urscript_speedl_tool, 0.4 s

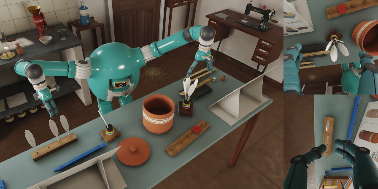R -454 788 793, 15 97 -17, 68 -23 -70, 19, tips 0 -19 145, 12 17 147, -12 18 147. L 327 690 1020, 0 100 1, -92 0 -40, 126, tips 0 75 145, 12 -74 147, -12 -74 147. Base. Camera 1007, 0 64 77, 100 0 0

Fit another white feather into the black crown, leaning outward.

speedl(in_tool([-0.033, -0.030, 0.033, -0.04, -0.05, 0.28]), a=5) # right
rq_move(216) # right
set_thumb([0.000, 0.000, 0.000]) # right
set_index([0.000, 0.000, 0.000]) # right
set_middle([0.000, 0.000, 0.000]) # right
speedl(in_tool([0.000, 0.000, 0.000, 0.00, 0.00, 0.00]), a=5) # left
rq_move(0) # left
set_thumb([0.000, 0.000, 0.000]) # left
set_index([0.000, 0.000, 0.000]) # left
set_middle([0.000, 0.000, 0.000]) # left
set_base([0.000, 0.000, 0.000])
